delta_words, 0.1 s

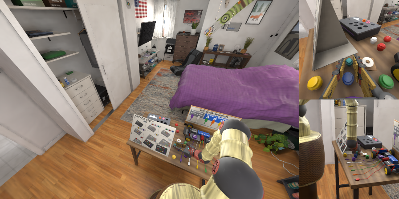R 260 988 450, -55 58 60, 73 0 68, 26. Base. Camera 1021, 0 65 76, 100 0 0

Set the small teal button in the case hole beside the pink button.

R down 1 away 1 tipaway 0 close 4
